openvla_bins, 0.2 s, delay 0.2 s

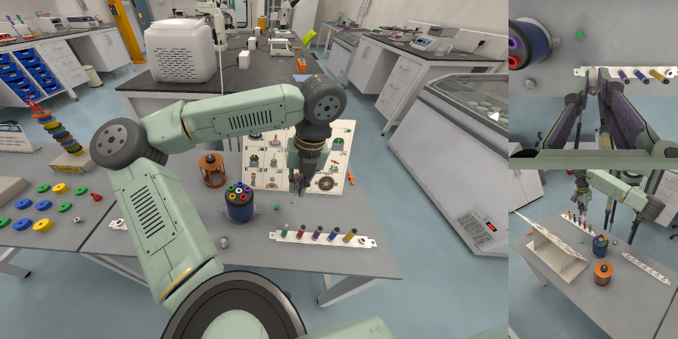R 119 49 476, 1 71 71, 100 5 -6, 13. Base. Camera 581, 0 -71 -71

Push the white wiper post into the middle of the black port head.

93 117 133 128 128 128 0 128 128 128
